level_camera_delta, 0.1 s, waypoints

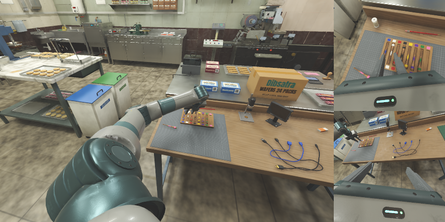R 548 384 160, -5 62 78, 91 34 -21, 128. L 150 583 802, -9 84 54, 99 0 16, 32. Camera 660, 0 58 81, 100 0 0

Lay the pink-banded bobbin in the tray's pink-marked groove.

R501500500500500500500 L464497484501471501500
